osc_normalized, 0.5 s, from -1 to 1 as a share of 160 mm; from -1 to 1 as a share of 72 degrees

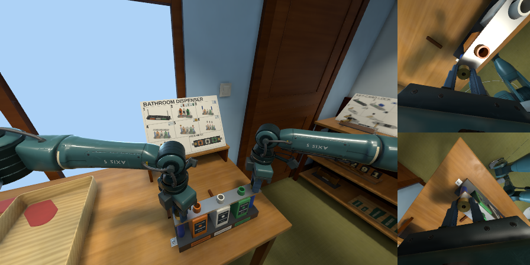R 443 -253 149, 0 -1 -100, -95 31 0, 27. L 369 22 149, 0 -2 -100, -77 -64 1, 28. Base. Camera 120 -10 546, 88 -9 -46, -11 -99 0

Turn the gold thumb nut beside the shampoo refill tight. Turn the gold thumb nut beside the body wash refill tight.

[0.003, 0.000, 0.005, -0.002, 0.002, 0.017, 0.23, 0.000, -0.002, -0.001, -0.004, 0.003, -0.142, 0.22, 0.000, 0.000, 0.000]
